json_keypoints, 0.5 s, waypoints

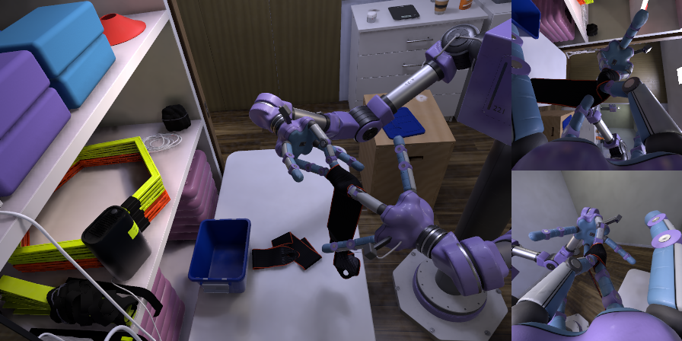R 687 -133 552, 0 99 -14, 49 -12 -86, 0, tips 0 -11 182, 116 0 177, 0 7 182, -116 0 177. L 674 -61 527, 0 -99 -14, 61 -11 78, 24, tips 0 22 179, 146 0 157, 0 -22 179, -146 0 158. Camera 1078 303 1140, -30 -66 -69, -83 54 -15
{"right": {"points": [686.7, -251.4, 568.6, 682.2, -131.4, 560.5, 692.0, -133.8, 543.3], "thumb": [0.0, -11.2, 182.2], "index": [115.5, 0.0, 176.9], "middle": [-0.3, 6.8, 182.3], "ring": [-115.6, 0.0, 176.9]}, "left": {"points": [673.3, 58.3, 543.4, 687.3, -62.9, 543.9, 660.3, -58.1, 509.4], "thumb": [0.0, 21.6, 178.6], "index": [146.1, 0.0, 157.5], "middle": [0.1, -22.1, 179.0], "ring": [-146.0, 0.0, 157.6]}}

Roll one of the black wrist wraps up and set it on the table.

{"right": {"points": [686.5, -251.5, 568.6, 682.0, -131.5, 560.6, 691.8, -133.9, 543.4], "thumb": [0.0, 3.9, 173.8], "index": [115.1, 0.0, 177.1], "middle": [0.2, -10.7, 173.3], "ring": [-115.3, 0.0, 177.0]}, "left": {"points": [673.4, 58.2, 543.5, 687.2, -63.0, 543.9, 660.4, -58.2, 509.5], "thumb": [0.0, 21.5, 178.9], "index": [146.1, 0.0, 157.4], "middle": [0.1, -21.4, 179.1], "ring": [-146.5, 0.0, 157.6]}}
